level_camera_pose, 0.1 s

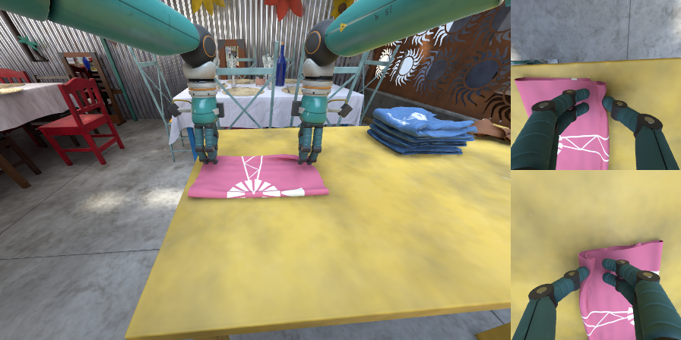R 126 224 383, -2 100 -7, -3 -7 -100, 19, tips 0 -19 145, 12 17 146, -12 17 146. L -115 228 391, -1 100 -8, 3 8 100, 19, tips 0 19 145, 12 -17 146, -12 -17 146. Base. Head 0 35. Camera 1058, 0 57 82, 100 0 0
R532556346498600493497493400019t500500500i500500500m500500500 L471557348499600492503508600019t500500500i500500500m500500500 B500500500 E500500

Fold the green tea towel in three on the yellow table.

R531556346498600493497493400020i500502500m500501500 L471557348500600492503508600021t500501500i500498500m500498500 E500499
